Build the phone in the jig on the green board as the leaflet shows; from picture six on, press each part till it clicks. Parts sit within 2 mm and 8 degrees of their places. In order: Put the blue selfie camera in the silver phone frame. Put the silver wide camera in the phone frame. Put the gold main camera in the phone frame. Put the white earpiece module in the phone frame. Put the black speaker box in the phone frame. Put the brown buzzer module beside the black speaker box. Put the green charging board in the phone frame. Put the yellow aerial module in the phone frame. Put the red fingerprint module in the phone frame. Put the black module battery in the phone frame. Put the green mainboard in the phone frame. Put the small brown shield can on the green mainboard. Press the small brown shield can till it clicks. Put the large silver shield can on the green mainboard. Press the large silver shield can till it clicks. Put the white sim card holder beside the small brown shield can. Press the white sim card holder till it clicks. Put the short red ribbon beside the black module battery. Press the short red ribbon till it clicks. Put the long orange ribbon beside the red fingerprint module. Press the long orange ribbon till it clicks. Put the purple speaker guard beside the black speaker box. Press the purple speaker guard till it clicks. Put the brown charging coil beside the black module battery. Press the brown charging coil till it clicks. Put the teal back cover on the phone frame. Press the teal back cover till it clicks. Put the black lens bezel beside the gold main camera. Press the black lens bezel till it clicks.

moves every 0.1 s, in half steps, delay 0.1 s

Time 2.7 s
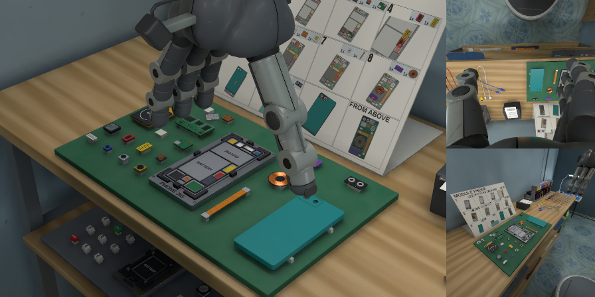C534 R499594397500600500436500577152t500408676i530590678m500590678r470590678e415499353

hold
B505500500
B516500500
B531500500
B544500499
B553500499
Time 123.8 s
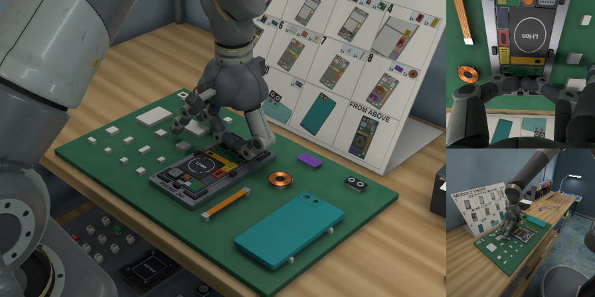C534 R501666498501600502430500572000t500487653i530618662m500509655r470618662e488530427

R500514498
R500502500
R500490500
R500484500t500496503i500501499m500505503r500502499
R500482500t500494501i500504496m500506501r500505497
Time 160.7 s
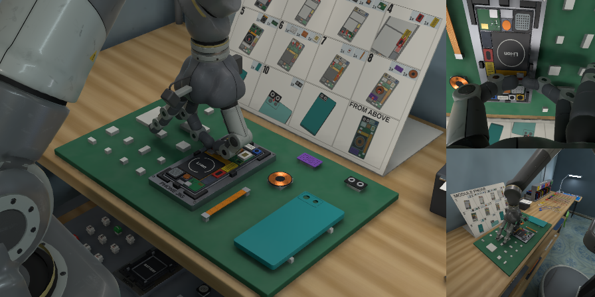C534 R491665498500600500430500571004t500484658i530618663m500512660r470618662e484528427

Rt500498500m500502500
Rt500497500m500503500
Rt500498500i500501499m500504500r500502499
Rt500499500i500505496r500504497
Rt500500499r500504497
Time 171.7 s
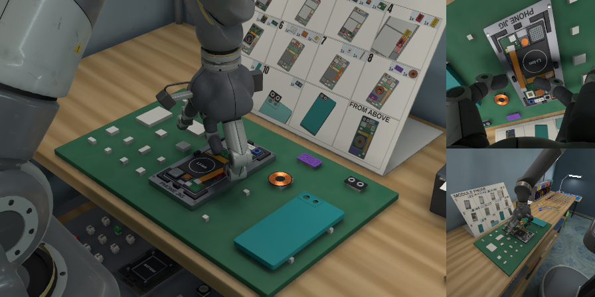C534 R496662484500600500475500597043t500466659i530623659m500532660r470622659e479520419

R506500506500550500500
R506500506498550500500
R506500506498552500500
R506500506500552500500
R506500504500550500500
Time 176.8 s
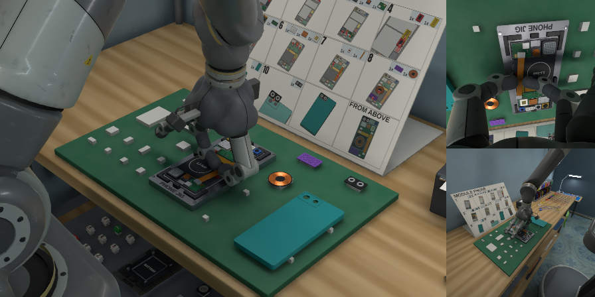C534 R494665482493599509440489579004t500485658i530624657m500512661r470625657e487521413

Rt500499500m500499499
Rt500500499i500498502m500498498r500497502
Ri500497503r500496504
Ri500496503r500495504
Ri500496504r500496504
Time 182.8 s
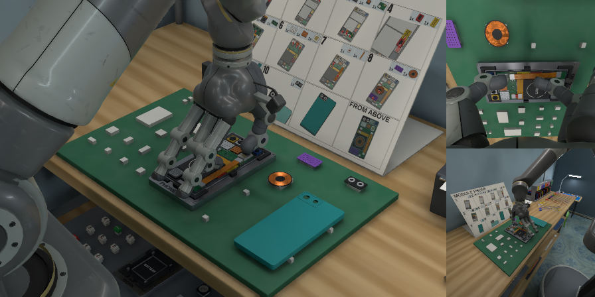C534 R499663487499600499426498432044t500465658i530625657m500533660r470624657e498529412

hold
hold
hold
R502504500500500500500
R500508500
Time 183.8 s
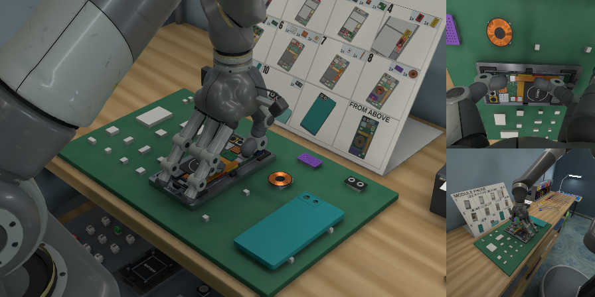C534 R499665487499600499429498430044t500466657i530625657m500533659r470624657e499531413

R500518498
R500520498t500499502m500499502
R500524498
R500528498t500499503m500499503
R500530498t500498504
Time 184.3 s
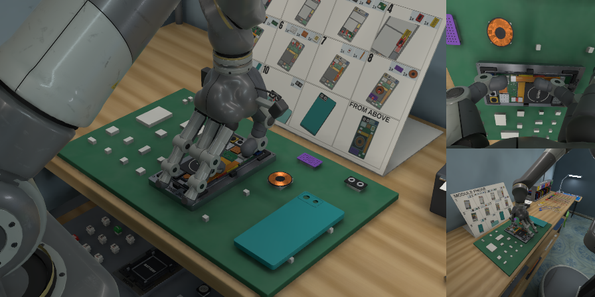C534 R499666487499600500429499430042t500466655i530625657m500532658r470624657e499531414

Rm500501504
R498528496t500497505m500503505
Rt500496506
Rm500505506
Rt500495506
R498522496t500492506m500508506
R498504496t500492506m500509506
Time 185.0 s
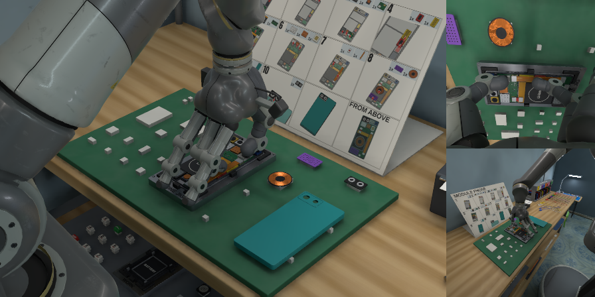C534 R499666487500600500429500430039t500467656i530625657m500529658r470624657e499531414

R500490496t500491506m500511506
R504482498t500492505m500510504
R514478502t500505500m500491499
R532482508t500514497m500487497
R552490511500500500500t500514496m500488496
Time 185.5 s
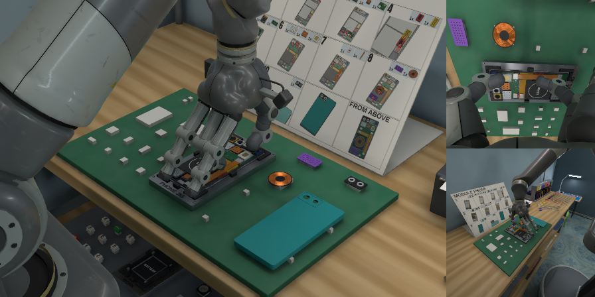C534 R502661487499600499429498430048t500463662i530625657m500534663r470625657e499530412

R570498513m500493498
R580500515t500503498m500494499
R580500515502500498500t500504499m500499499
R574502513i500498502m500500499r500498502
R564504511t500501500i500500499m500499500r500501500
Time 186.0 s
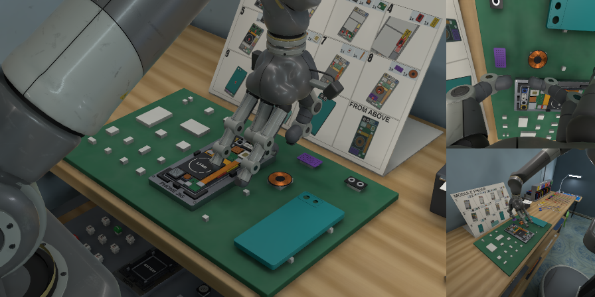C534 R521660491499600499429499430025t500475658i530625657m500523660r470624657e505535411

R550508509t500499500i500499501m500498500r500499501
R532514508502502498500i500498502r500497503
R518514504t500501500i500501499r500500499
R506508502i500499501m500499499r500502498
Rt500501499r500501499
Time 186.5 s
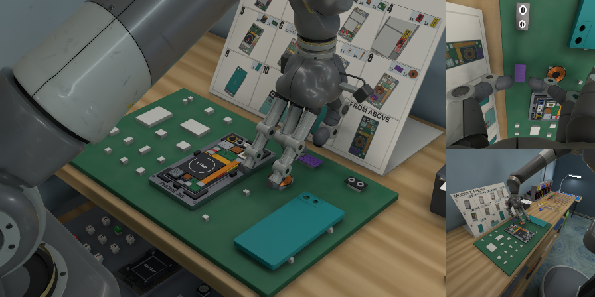C534 R532663493500600500428500430024t500475658i530623659m500522660r470621660e509541413

Rt500501500i500504497m500500501r500503497
R500500500i500503497m500500501r500505496
R500504500i500502498
R500514500500498500500i500502498
R500522500
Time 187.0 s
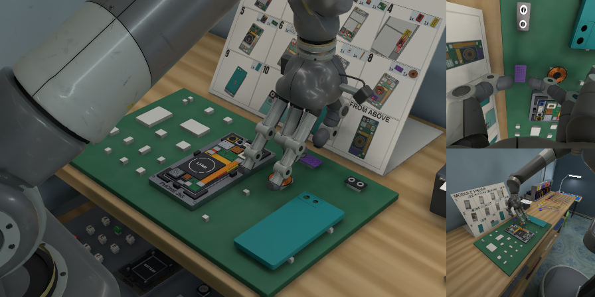C534 R531664493500600500428500430022t500476658i530623659m500522660r470624658e509541413

R500520500
R500514500
R500508498
R500506498
hold
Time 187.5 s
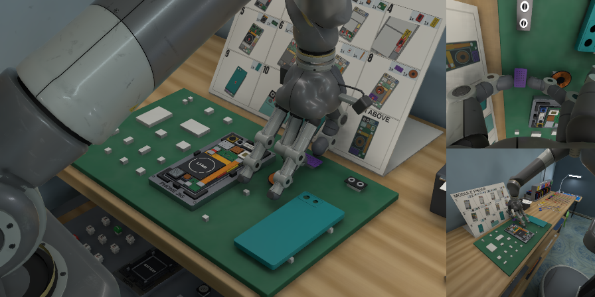C534 R531668493500600500429500430022t500476658i530623659m500522660r470625657e510543414

hold
Rt500502500i500502498m500497500
Rt500505500m500495500
Rm500495500
Rt500504500m500495500
Rt500504500m500495500
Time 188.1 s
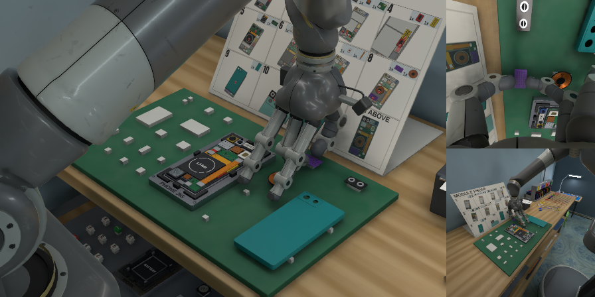C534 R531668493500600500429500430014t500480658i530622660m500517660r470625657e510543414

Rt500499499i500502498m500498499r500499501
Ri500501499r500497503
Rt500500499i500500499m500498499r500496503
hold
Ri500501499r500498502
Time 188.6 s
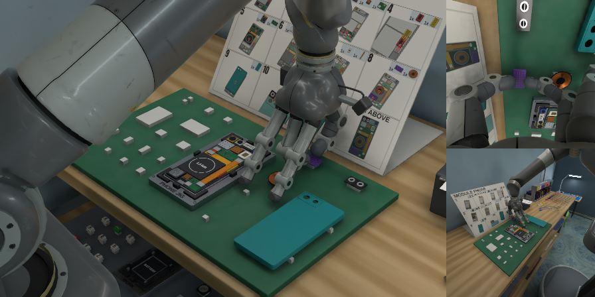C534 R531668493500600500429500430012t500480658i530619662m500515660r470621660e510543414

Rr500497502
hold
R500490500r500499500
R498478500
R482470496
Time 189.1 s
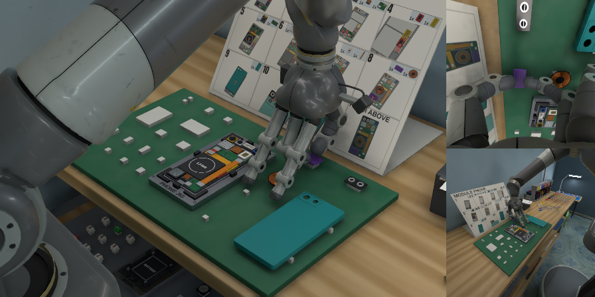C534 R531667493500600500429500430011t500480658i530618663m500515660r470614666e510543414

R462468491
R438476485e480466484
R420488481
R406496477
R396498476
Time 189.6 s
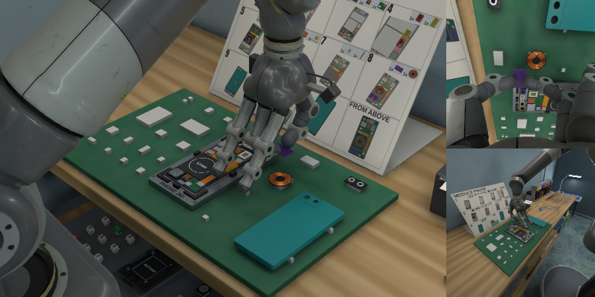C534 R516661489500600500429501430011t500480658i530618663m500515660r470615665e505535410

R394500476
R396500476
R406500475
R416500479
R430502483
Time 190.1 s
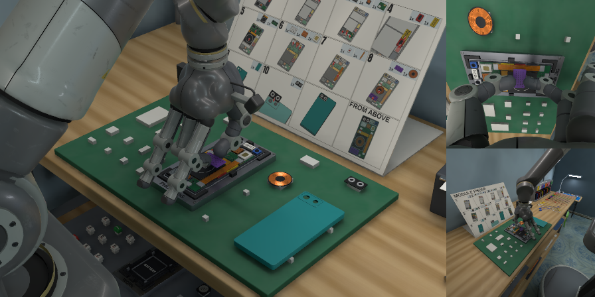C534 R488661483501600500429501430011t500480658i530618663m500515660r470615665e494525411

R442506487
R462512491
R482516496
R494512498
hold
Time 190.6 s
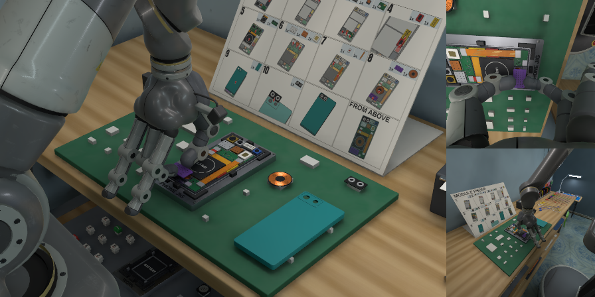C534 R477664480500600500429500430011t500480658i530618663m500515660r470615665e489523413

hold
hold
R500502500
hold
R500502498
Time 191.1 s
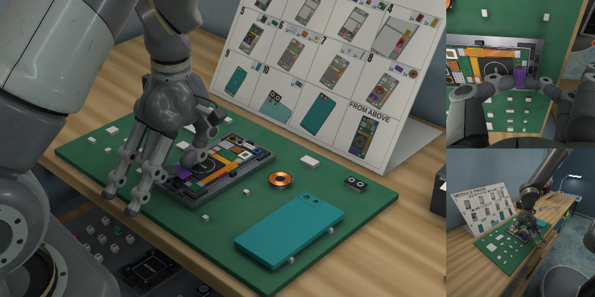C534 R477664480500600500429500430011t500480658i530618663m500515660r470615665e489523413

R500504498
R500504500
R500504500
hold
hold
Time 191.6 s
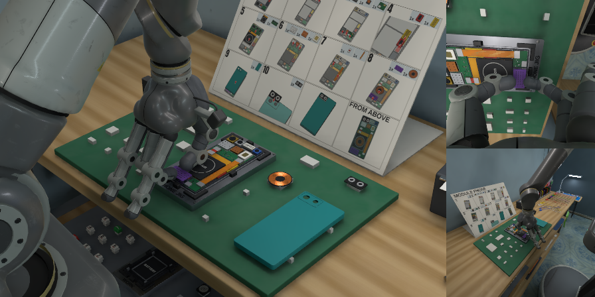C534 R477665480500600500429500430011t500480658i530618663m500515660r470615665e490523414

Ri500502498r500505496
Ri500501499m500499500r500502499
Rt500499500i500501500m500501500r500500501
Rt500497500m500502500
Rt500496500m500504500
Ri500501500
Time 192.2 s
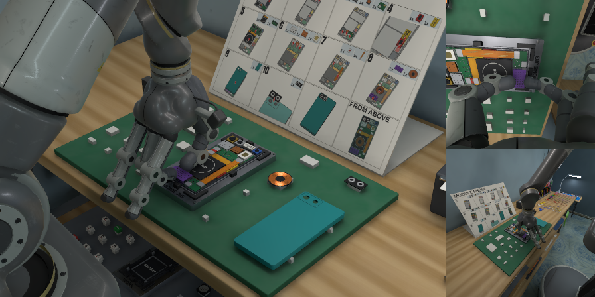C534 R477665480500600500429500430014t500479658i530617664m500516660r470615665e490523414

Rt500499500i500502498m500504500r500503497
Ri500502498
Ri500503498r500505496
hold
Ri500505495r500505496
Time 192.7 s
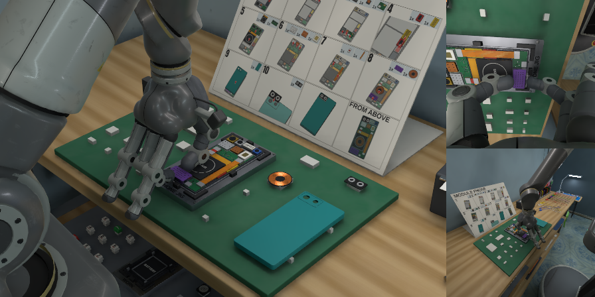C534 R477665480500600500429500430020t500477658i530618663m500520660r470615666e490523414

Ri500505495r500505496
Rr500505496
R500498500i500504497
R502494502r500505495
R502492502r500504496
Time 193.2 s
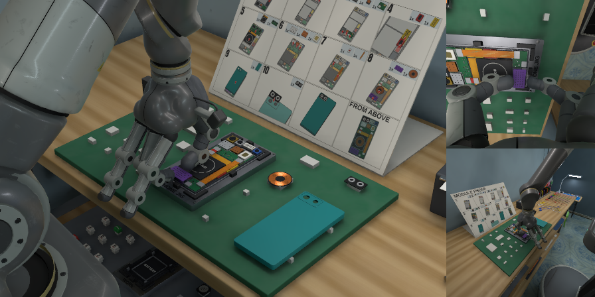C534 R477665480500600500429500430020t500477658i530625657m500520660r470621660e490523414

R500494500r500504496
hold
hold
Rt500504500m500496500r500504496
Rt500505500m500495500
Rm500495500
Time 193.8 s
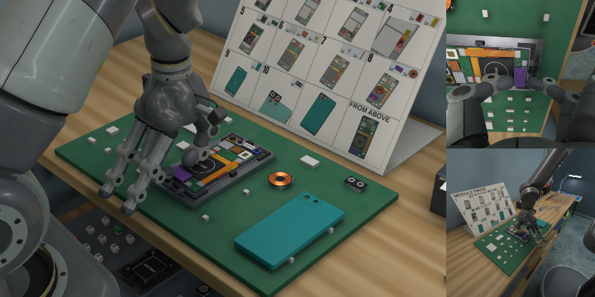C534 R477664480500600500429500430019t500477658i530625657m500520660r470621660e489523413

Rt500504500m500495500r500504496
Rt500503500m500495500
Rt500503500m500495500
Rt500504500m500495500
Rt500504500m500495500
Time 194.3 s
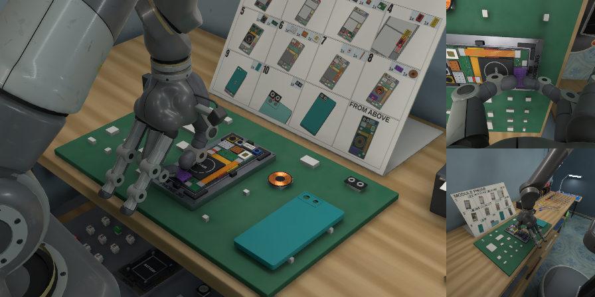C534 R477664480500600500429500430005t500483658i530625657m500512660r470620661e489523413

Rt500504500m500496500
Rt500505500
Rt500505500
R500504500t500501499i500499501m500497499r500504496
R500508500i500498502r500503497
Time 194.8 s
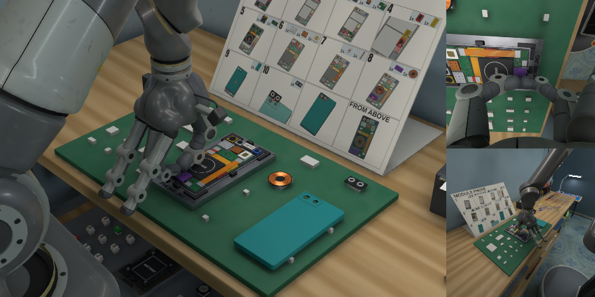C534 R477664480500600500429500430000t500488659i530625657m500508661r470620661e489523413

R500508500i500497502m500497498r500502498
R502510500t500501499i500497502
R502512500i500498501
R502516500i500497503r500503497
R500518500
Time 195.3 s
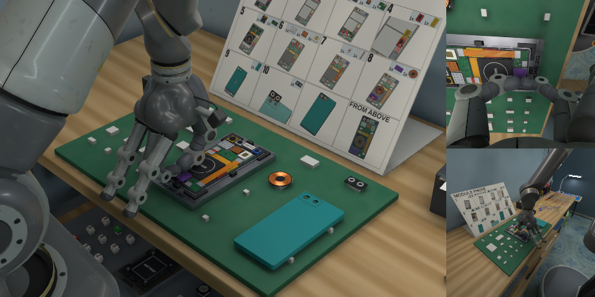C534 R477665480500600500429500430000t500488657i530621660m500508659r470617663e490523414

R500520500
R500524500i500501499
R500526498
hold
hold
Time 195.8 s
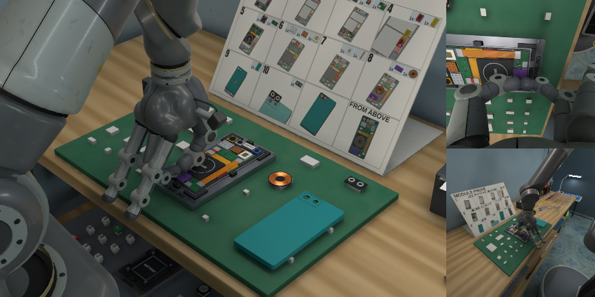C534 R477666480500600501429501430000t500488655i530619662m500508657r470615665e490524414

R502508500t500500502i500504497m500498502r500503498
R502492500t500499502i500505496m500501502
R506482500t500497502i500505496m500505502r500505496
R514474498t500496501i500504496m500506501r500506495
R536478499t500488500m500514500r500506495
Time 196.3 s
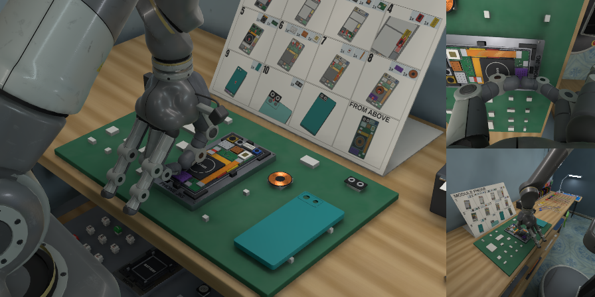C534 R478663480500600500429500430001t500486657i530623659m500511660r470619662e489523413

R562488499t500481501i500502498m500519500r500505495
R584498499r500503497
R598500499r500503497
R600500499t500495500r500503497
R596500501t500498500r500505496
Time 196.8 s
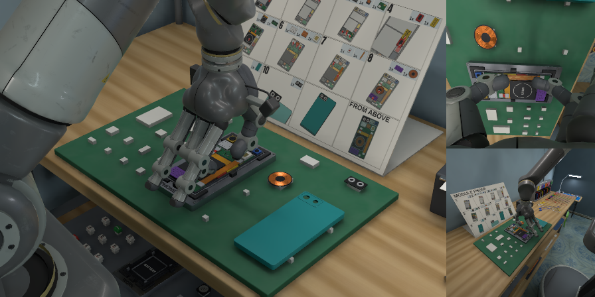C534 R498661480500600500429500430038t500468658i530625656m500530660r470622660e495524407

R584502501
R568506499r500503497
R546512499
R528516500
R512512500
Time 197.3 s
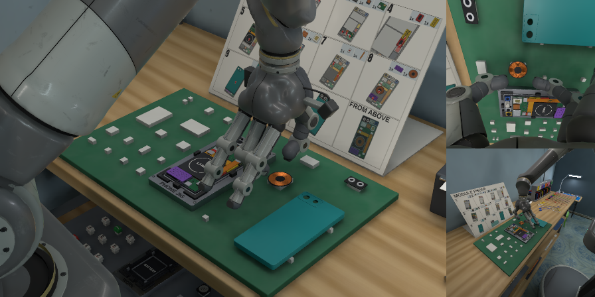C534 R517662480499600500429500430040t500467658i530625656m500531660r470625657e503530405

hold
R500498500
hold
R500502500
R500512500
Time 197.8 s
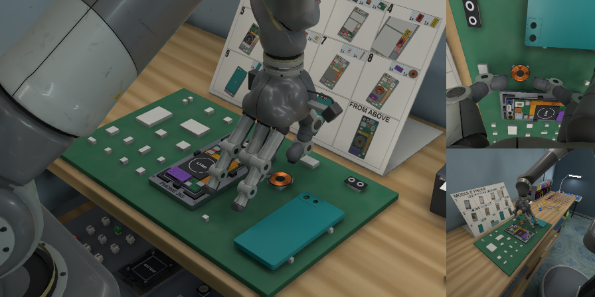C534 R518663480500600500429500430040t500467658i530625657m500531660r470625656e504531405

R500520500
R500520500
R500516500
R500510500
R500506500
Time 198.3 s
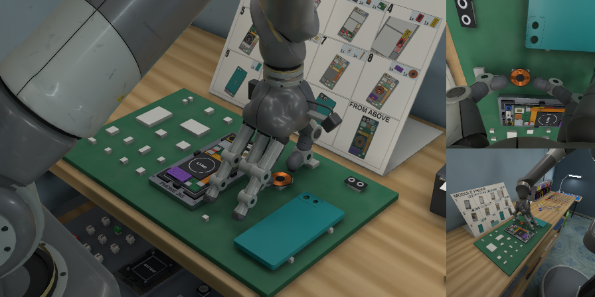C534 R518668480500600500429500430040t500467658i530625657m500531660r470625656e506533406

hold
hold
Rt500505500m500496500
Rt500506500m500495500
Rm500495500
Rt500504500m500495500
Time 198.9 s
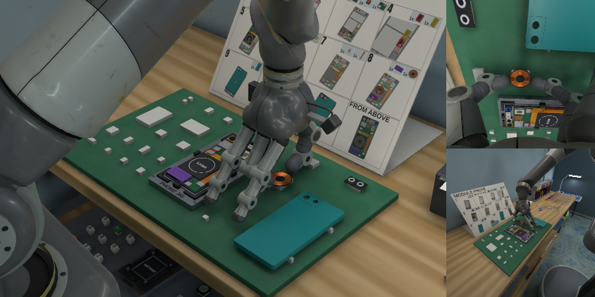C534 R518668480500600500429500430034t500470658i530625657m500528660r470625656e506534407

Rt500498500m500499500
Rt500499499i500497503m500498499r500497503
Ri500495504r500495504
Rt500501499i500495504m500498499r500495504
hold
Ri500498502r500498502
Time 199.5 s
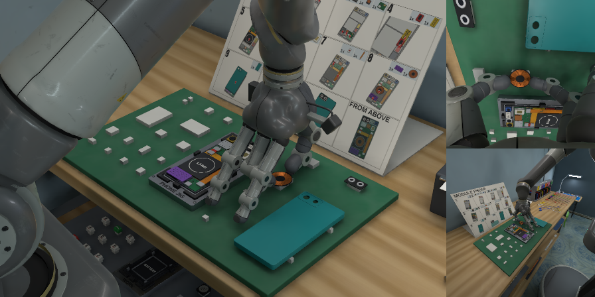C534 R518668480500600500429500430032t500470658i530620661m500526660r470620661e506534407

hold
R500498500
R500488500
R496476500500504500500
R478470504500520500500
R456470509500536500500
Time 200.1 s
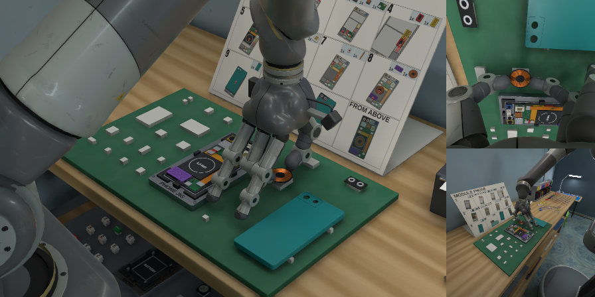C534 R518666480500600500428500431032t500470658i530618662m500526660r470618662e505532406

R432478515500548500500
R414490519500554500500
R410498519500556500500
R416500517498556500500
R430504515500550500500
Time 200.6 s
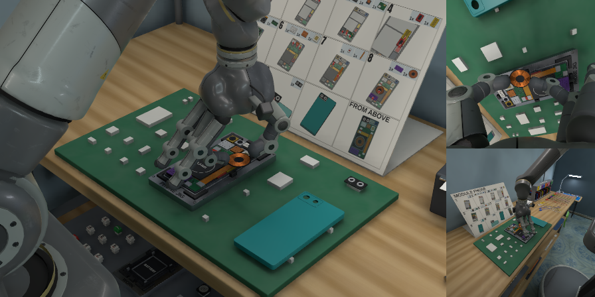C534 R499661484500600500405501469032t500470658i530618662m500526660r470618662e493525411

R446506513500542500500
R466512506500526502500
R484516502
R494512500
R500504500500500500500
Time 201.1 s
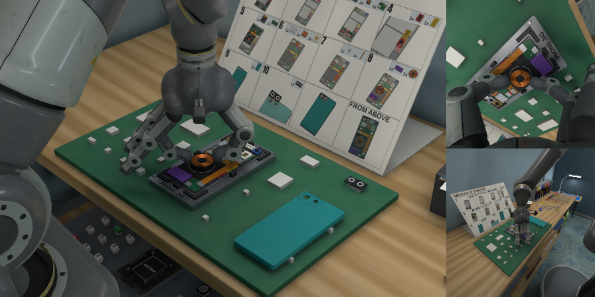C534 R486664487500600500400500500032t500470658i530618662m500526660r470618662e487524418

hold
hold
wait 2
R500502500
R502504500
hold
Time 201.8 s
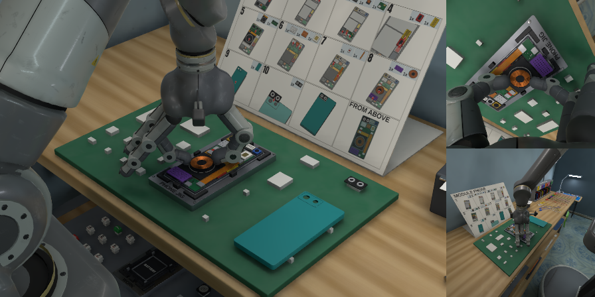C534 R486664487500600500400500500032t500470658i530618662m500526660r470618662e487524418

R500502500
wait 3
Rt500501500m500499500
Rt500500499m500499500
Rt500498500m500502500
Rt500497500m500503500
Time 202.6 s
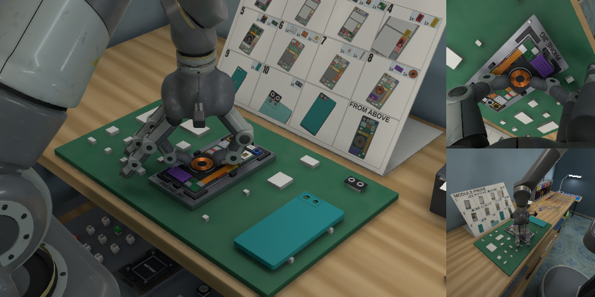C534 R486665487500600500400500500032t500470658i530618662m500526660r470618662e487524419

Rt500498500i500501499m500504500r500501499
Ri500504497r500504497
Ri500505496r500505496
Ri500504496r500504496
Ri500503498r500502498
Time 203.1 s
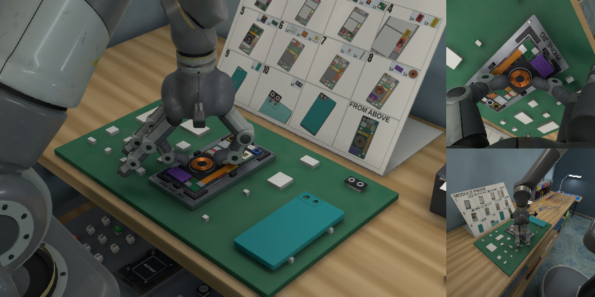C534 R486665487500600500400500500038t500468657i530623659m500530660r470623659e487524419

Ri500502498r500502498
Rr500505496
hold
Rr500502498
R500498500
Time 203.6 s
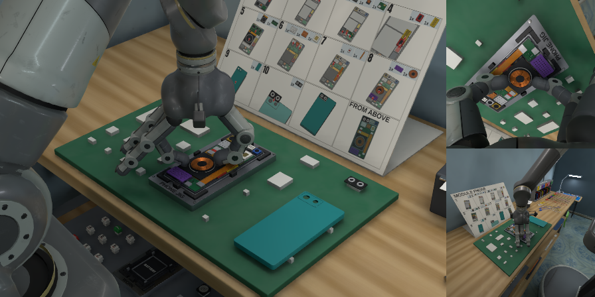C534 R486665487500600500400500500038t500468657i530625657m500530660r470625657e487524419

R500494500
R500492500t500505500m500495500
hold
Rm500495500
Rt500503500m500495500
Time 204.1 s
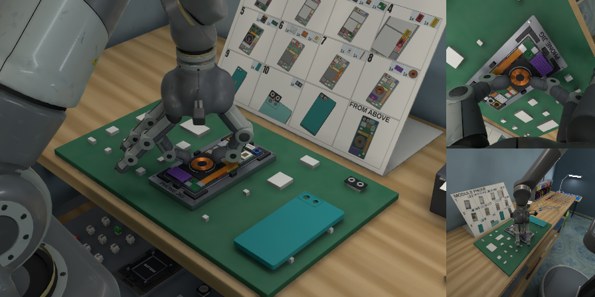C534 R486664487500600500400500500031t500472657i530625657m500526660r470624657e487524418

Rt500503500m500496500
Rt500503500m500497500
Rt500503500
Rt500499500i500499501m500498500r500499501
Rt500499500i500496503r500497502
Rt500500499i500499500r500500499
R500502500t500501500i500498502r500499501
R500506500t500503500i500503498m500501500r500503498
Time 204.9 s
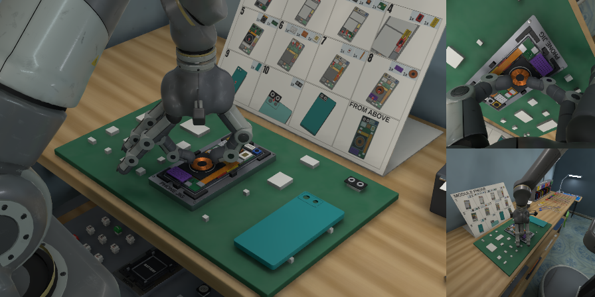C534 R486664487500600500400500500022t500474658i530622659m500520660r470622659e487524418

R500508500
R500508500
R500510498
R500512498
R500516498t500500501
